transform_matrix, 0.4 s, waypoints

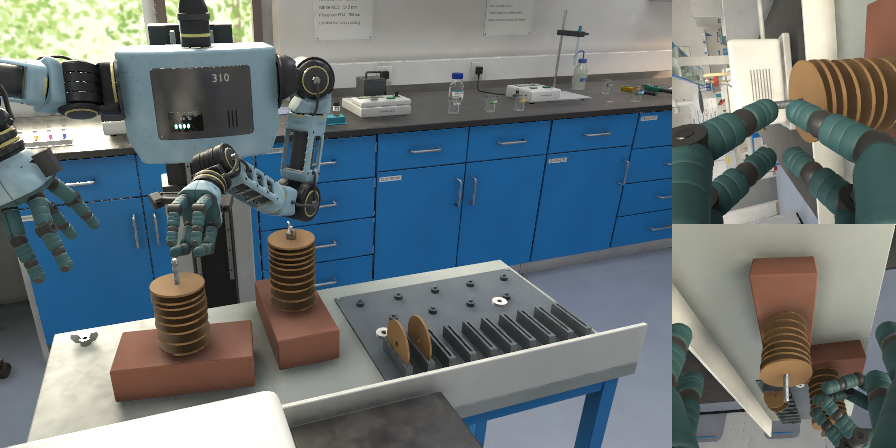R 522 -232 224, 7 37 -93, -99 17 0, 112, tips 19 -66 131, 19 66 131, -19 66 131, -19 -66 131. L 492 -77 186, 90 -33 -28, -26 10 -96, 4, tips 18 9 130, 19 -11 130, -19 -13 130, -19 7 131. Base. Camera 1255 -88 534, -87 28 -39, 31 95 0
right matrix: -0.156 -0.985 0.067 0.522 -0.912 0.170 0.373 -0.232 -0.379 -0.003 -0.926 0.224; gripper: 0.112; thumb: 0.019 -0.066 0.131; index: 0.019 0.066 0.131; middle: -0.019 0.066 0.131; ring: -0.019 -0.066 0.131
left matrix: -0.344 -0.259 0.902 0.492 -0.939 0.097 -0.330 -0.077 -0.002 -0.961 -0.277 0.186; gripper: 0.004; thumb: 0.018 0.009 0.130; index: 0.019 -0.011 0.130; middle: -0.019 -0.013 0.130; ring: -0.019 0.007 0.131
base: 0.000 0.000 0.000

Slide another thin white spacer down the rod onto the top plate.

right matrix: -0.156 -0.985 0.067 0.522 -0.913 0.170 0.370 -0.232 -0.376 -0.003 -0.926 0.224
left matrix: -0.541 -0.196 0.818 0.479 -0.809 0.386 -0.443 -0.023 -0.229 -0.901 -0.368 0.246; gripper: 0.033; thumb: 0.018 0.025 0.131; index: 0.019 -0.025 0.131; middle: -0.019 -0.026 0.131; ring: -0.019 0.025 0.131
